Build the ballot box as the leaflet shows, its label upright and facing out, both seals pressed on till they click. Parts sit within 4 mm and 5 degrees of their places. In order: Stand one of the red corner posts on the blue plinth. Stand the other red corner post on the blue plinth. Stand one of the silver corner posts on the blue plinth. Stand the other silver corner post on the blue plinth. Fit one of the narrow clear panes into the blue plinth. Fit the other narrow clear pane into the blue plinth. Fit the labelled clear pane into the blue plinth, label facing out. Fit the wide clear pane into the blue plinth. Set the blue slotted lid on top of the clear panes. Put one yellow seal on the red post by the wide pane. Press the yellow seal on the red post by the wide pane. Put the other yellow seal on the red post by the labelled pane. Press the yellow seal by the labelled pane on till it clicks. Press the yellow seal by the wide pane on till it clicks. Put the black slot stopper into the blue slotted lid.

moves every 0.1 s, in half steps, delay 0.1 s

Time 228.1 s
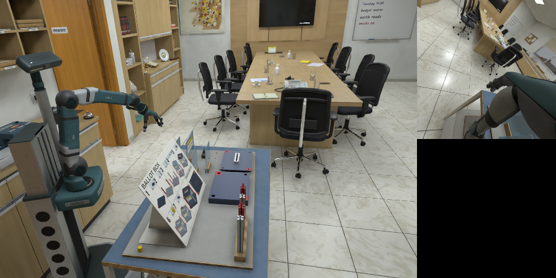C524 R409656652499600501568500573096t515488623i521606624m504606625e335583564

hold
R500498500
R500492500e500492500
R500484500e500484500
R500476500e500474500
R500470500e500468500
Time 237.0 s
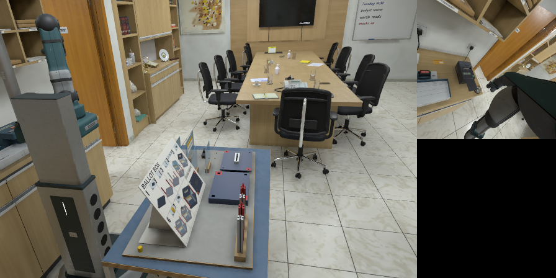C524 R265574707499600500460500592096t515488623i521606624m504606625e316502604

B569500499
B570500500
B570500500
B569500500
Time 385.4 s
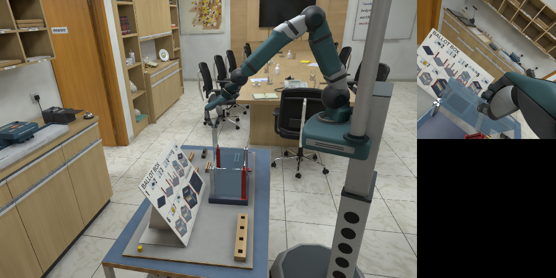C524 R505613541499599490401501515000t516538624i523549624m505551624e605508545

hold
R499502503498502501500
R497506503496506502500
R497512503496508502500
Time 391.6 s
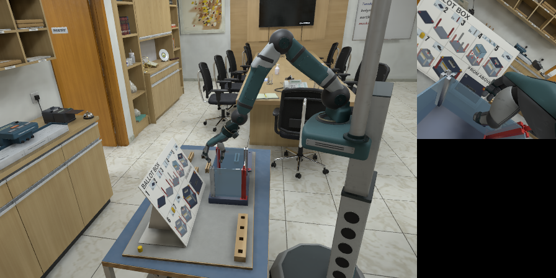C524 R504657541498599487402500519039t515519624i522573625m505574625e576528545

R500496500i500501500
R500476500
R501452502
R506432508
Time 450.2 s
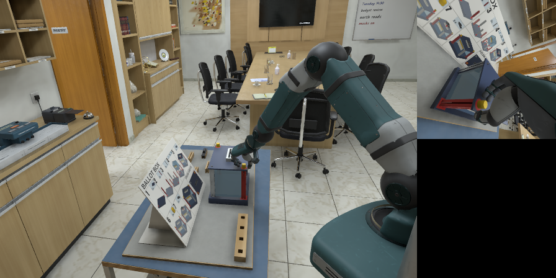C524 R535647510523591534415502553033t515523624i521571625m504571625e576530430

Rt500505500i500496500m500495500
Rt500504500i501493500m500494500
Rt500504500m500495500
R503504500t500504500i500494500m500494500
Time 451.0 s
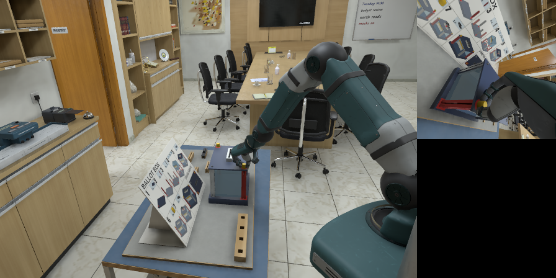C524 R535647510523591534415502553013t515531625i521560625m504558626e576530430

Rt500506498i500498499m500497498
Rt501513497i500496498m500495498
Rt501517495i500494497m500494498
Rt501515496i500493497
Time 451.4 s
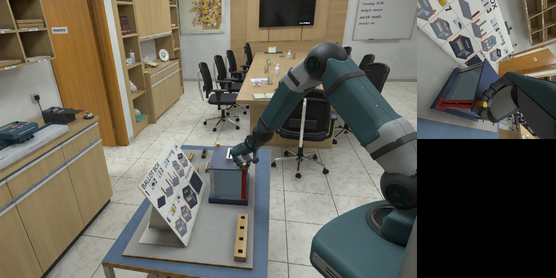C524 R535647510523591534415502553011t515532624i521558625m504558625e576530430

R501502498t501513496i500492497
R501498498m500493497
R502494501
R502496501t500509497i499495498m500495498
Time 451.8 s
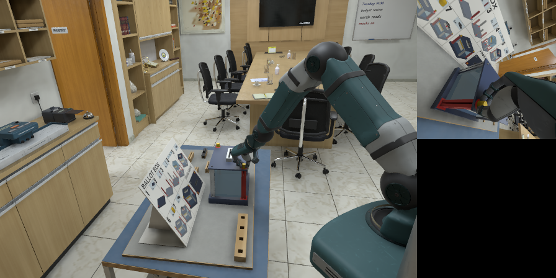C524 R535647509523591533415502553010t516533624i522558625m504558626e576530430

hold
R500500500
hold
hold
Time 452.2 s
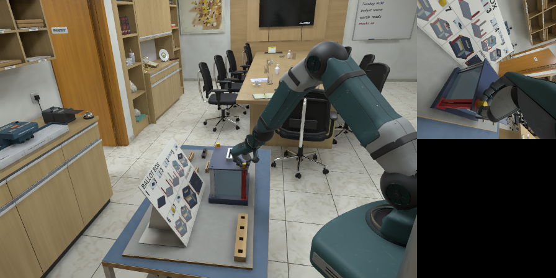C524 R535647509524591533415503553010t516533624i521559625m504558626e577529429

R500496500
R500492500
hold
hold
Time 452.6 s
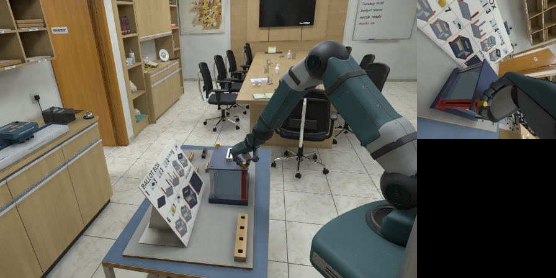C524 R535646509524591533415503553010t516533624i521559625m504558626e577529429

hold
hold
hold
R500488500
R500478500
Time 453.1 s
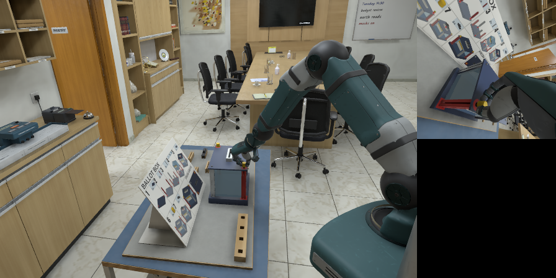C524 R535645509524591533415503553010t516533624i521559625m504558626e577529429

R501476498t499509497m501495498
R501482498
R500490500
hold
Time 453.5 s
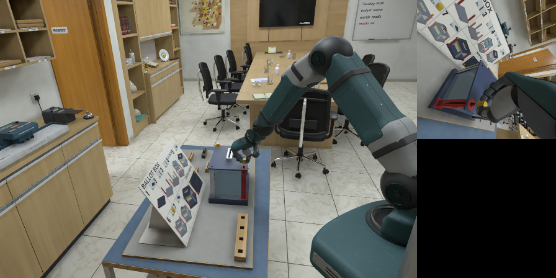C524 R535641509523591533415502553010t515532624i521558625m504558626e578526427

hold
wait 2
R500510500
R501518498
R500520500
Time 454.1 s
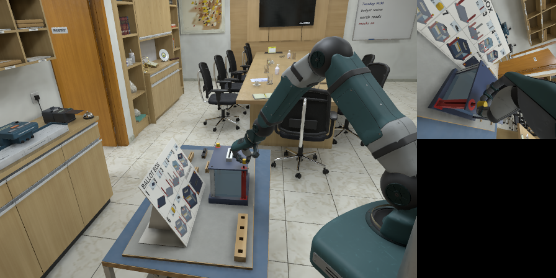C524 R535642509524591533415503553010t515532624i521558625m504558626e578527427

R500516500
R500516500
R500514500
hold
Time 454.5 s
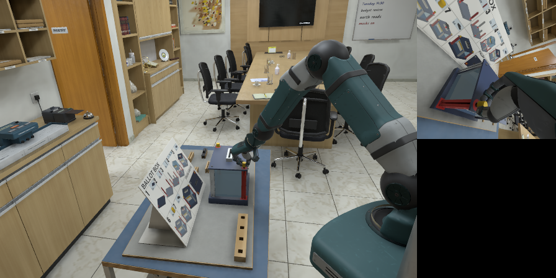C524 R535646509524591533415503553010t515533624i521558625m504558626e577529429

R501502498
hold
hold
R500500500t500507499i500496499m500496499
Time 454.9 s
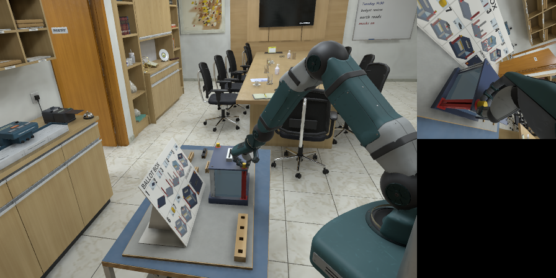C524 R535647509523591533415502553010t515533624i521558625m504558626e577529429

Rt500502500i500499500m500499500
Rt500499500i500501500m500501500
Rt500497500i500503500m500503500
Rt500495499i500505499m500505499
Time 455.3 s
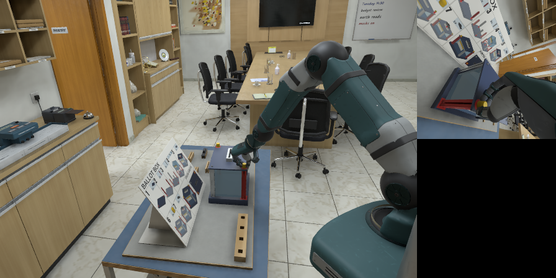C524 R535647509524591533415503553013t515531624i521560625m504559626e577529429

Rt500491500i500510500m500513499
Rt500494500m500510499
Ri500505501m500506500
R500496500
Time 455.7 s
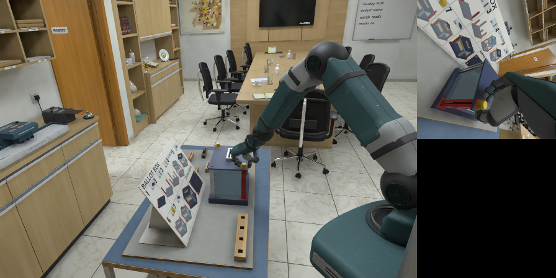C524 R535647509524591533415503553031t515524624i521569625m504570625e577529429

R500480500m500499500
R500464500499502502500
R499468504496508505500
R500482507494514508500
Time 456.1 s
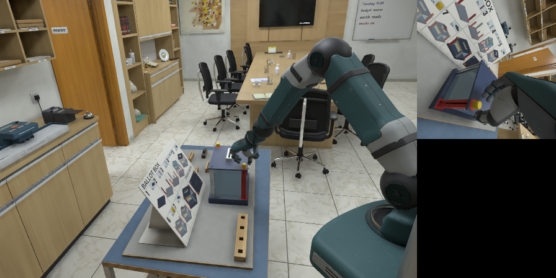C524 R535642509523592533416502554031t515523624i521570626m504570625e578527428

R498494509492516511500
R498498509490516510500
R501500508490516510500
R500500510492518511500
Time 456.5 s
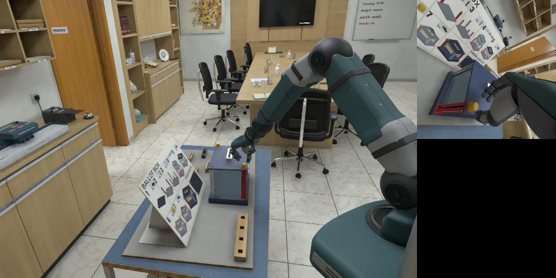C524 R534640511520595524423500563031t515523624i521570626m504570625e578527428

R498502509492518511500
R498502509493516510500
R498500509493516510500
R498500509492518511500
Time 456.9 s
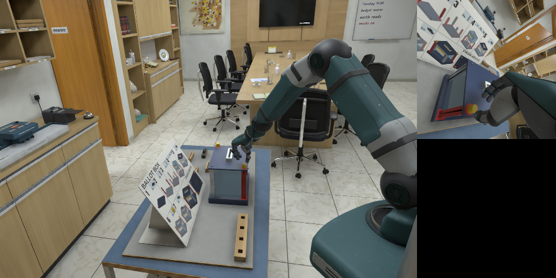C524 R534641512515598516431499573031t515523624i521570626m504570625e578528429

R498500509492518511500
R498500509493516510500
R498498509493516510500
R500498510493518510500
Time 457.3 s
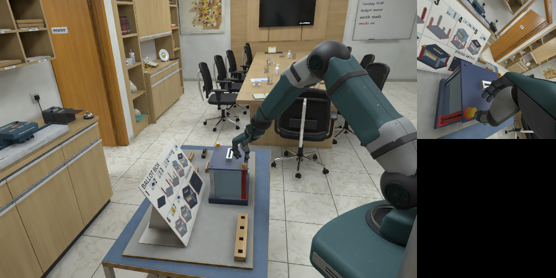C524 R533641514509599508441498581031t515523624i521570626m504570625e578529430

R499500512493518510500
R497500510493516510500
R498500509494514508500
R501498506495510506500
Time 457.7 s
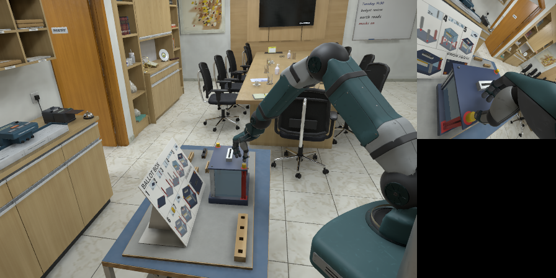C524 R532641516502600502452499588031t515523624i521570626m504570625e578530431

R500500503498506503500
hold
hold
hold
R500510500
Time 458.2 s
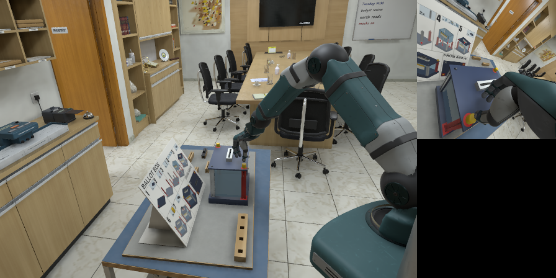C524 R532641516500600500456500590031t515523624i521570626m504570625e578531432

R500520500
R500522500
R500518500
R501524498
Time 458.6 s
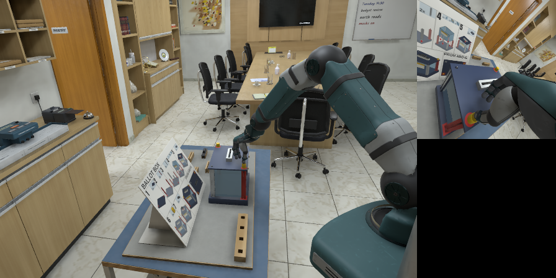C524 R532643516500600500455500590031t515523624i521570626m504570625e578532433

R502530501
R502532501t500499501
R501536498
R501538498
